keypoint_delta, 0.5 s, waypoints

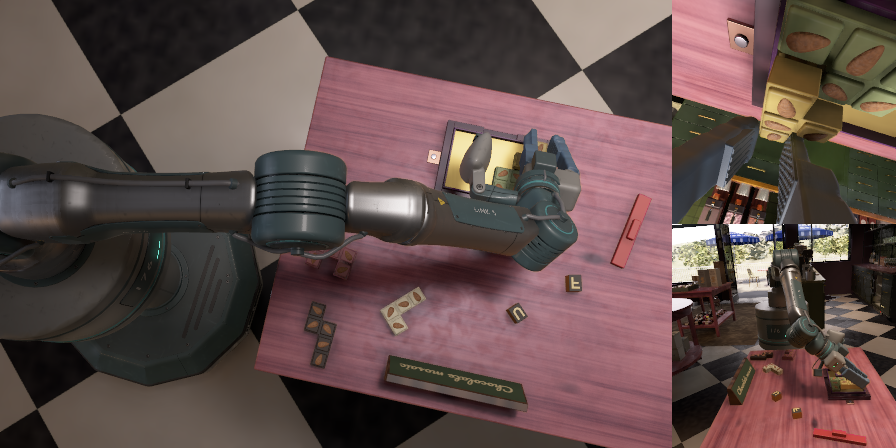R 318 1218 342, 17 66 73, -98 1 21, 23. Base. Camera 1272, -1 99 17, 100 1 0

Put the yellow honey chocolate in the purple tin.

R499513499499500501508500499 B500500500
